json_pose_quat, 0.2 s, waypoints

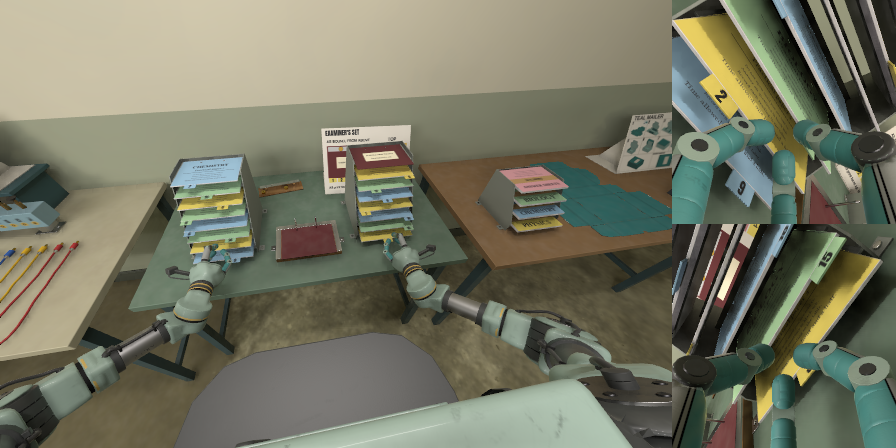R 586 -309 71, 98 0 -21, -21 0 -98, 18, tips 0 -17 147, 15 8 147, -15 8 147. L 606 311 106, 98 0 -21, 21 0 98, 17, tips 0 17 147, 15 -8 147, -14 -8 147. Base. Head -9 47. Camera 104 -13 719, 67 -11 -73, -16 -99 0
{"right": {"position": [0.586, -0.309, 0.071], "rotation": [0.446, -0.550, 0.549, -0.444], "gripper": 0.018, "thumb": [0.000, -0.017, 0.147], "index": [0.015, 0.008, 0.147], "middle": [-0.015, 0.008, 0.147]}, "left": {"position": [0.606, 0.311, 0.106], "rotation": [0.445, 0.549, 0.550, 0.446], "gripper": 0.017, "thumb": [0.000, 0.017, 0.147], "index": [0.015, -0.008, 0.147], "middle": [-0.014, -0.008, 0.147]}, "base": [0.000, 0.000, 0.000], "head": [-0.161, 0.820]}

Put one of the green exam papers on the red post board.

{"right": {"position": [0.593, -0.308, 0.071], "thumb": [0.000, -0.017, 0.146], "index": [0.015, 0.009, 0.147], "middle": [-0.015, 0.009, 0.147]}, "left": {"index": [0.014, -0.009, 0.147]}}
